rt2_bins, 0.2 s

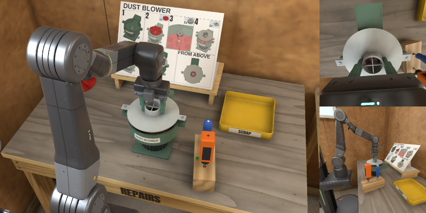R 449 -93 176, 0 0 -100, 1 -100 0, 58. Base. Camera -324 -365 997, 68 22 -70, 28 -96 -3

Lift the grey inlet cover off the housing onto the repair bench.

0 138 138 141 128 128 128 145 128 128 128
